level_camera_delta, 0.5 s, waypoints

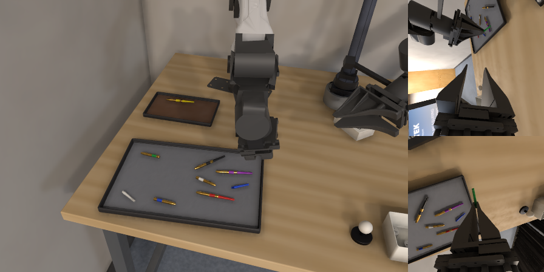R 138 526 579, 26 96 -4, 94 -27 -19, 5. L 288 454 597, -78 45 -43, 37 89 25, 36. Camera 1398, 0 64 77, 100 0 0

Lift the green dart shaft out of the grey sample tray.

R562472505531583478495 L500500500500500500500
